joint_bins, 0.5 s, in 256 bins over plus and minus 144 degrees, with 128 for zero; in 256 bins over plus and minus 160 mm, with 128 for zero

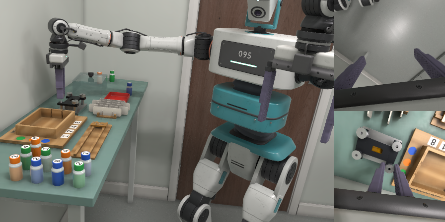R joints 83 56 -65 48 -106 102 -151, 522 -562 81, 0 0 -100, 63 77 0, 23. L joints -36 134 49 95 124 -90 36, 445 294 229, 0 0 -100, 0 100 0, 128. Torso joints 326. Base. Camera 1091 481 457, -71 -61 -34, -67 74 9

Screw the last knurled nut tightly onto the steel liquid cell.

126 128 128 128 128 126 128 0 128 128 128 128 128 128 128 255 128 128 128 128
